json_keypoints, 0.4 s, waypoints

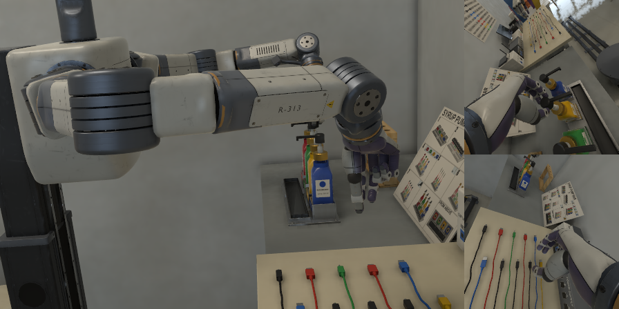R 561 -280 273, 0 -1 -100, 42 91 -1, 35, tips 14 21 124, 24 72 125, 6 72 125, -10 40 66, -22 39 60. L 566 413 264, 0 0 -100, -17 99 0, 15, tips 14 -30 124, 26 -63 126, 6 -57 125, -10 -43 56, -22 -42 51. Base. Camera 402 -1110 587, -5 96 -26, 100 3 -9
{"right": {"points": [560.5, -279.5, 393.5, 548.9, -305.5, 273.7, 572.2, -255.2, 273.3], "thumb": [14.4, 21.4, 124.2], "index": [23.6, 71.6, 125.4], "middle": [6.0, 72.1, 125.4], "ring": [-10.2, 40.2, 65.7], "little": [-21.6, 38.8, 59.6]}, "left": {"points": [565.8, 412.9, 383.7, 562.8, 430.7, 263.7, 568.7, 395.9, 263.6], "thumb": [14.4, -29.6, 124.1], "index": [25.5, -62.6, 126.2], "middle": [5.5, -57.0, 124.8], "ring": [-10.0, -43.2, 56.1], "little": [-22.1, -41.6, 51.1]}, "base": [0.0, 0.0, 0.000]}

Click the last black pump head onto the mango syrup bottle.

{"right": {"points": [560.5, -279.3, 393.4, 548.8, -305.3, 273.6, 572.2, -255.0, 273.2], "thumb": [14.6, 20.9, 124.3], "middle": [6.0, 72.6, 125.5], "ring": [-10.2, 40.1, 65.7], "little": [-20.8, 38.7, 58.7]}, "left": {"points": [569.9, 416.2, 381.5, 566.5, 424.0, 261.4, 570.1, 403.7, 261.7], "thumb": [18.4, -52.6, 116.1], "index": [21.5, -45.6, 120.1], "middle": [5.8, -51.3, 122.5], "ring": [-10.1, -43.4, 56.0], "little": [-21.9, -41.6, 51.1]}, "base": [0.0, 0.2, 0.000]}
